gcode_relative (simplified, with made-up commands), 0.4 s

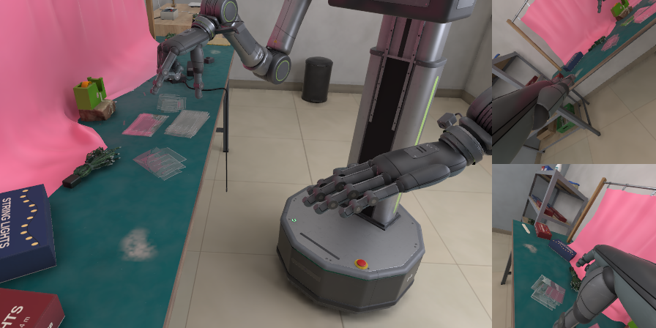R 672 -209 920, 31 12 -94, 95 4 31, 83, tips 18 -13 147, 19 124 148, 8 52 88, -12 48 78, -26 47 71. L 649 336 844, 22 -4 -97, -74 64 -20, 35, tips 66 -123 88, 32 -170 115, 6 -182 121, -21 -172 116, -47 -146 101. Camera 1132 518 1232, -59 -61 -52, -73 68 3

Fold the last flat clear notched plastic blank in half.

T1 G91 G1 X-28.8 Y-1.4 Z22.0 A2.5 B-12.0 C0.3 S83.1
T2 G91 G1 X0.0 Y0.0 Z0.0 A0.0 B0.0 C0.0 S34.7
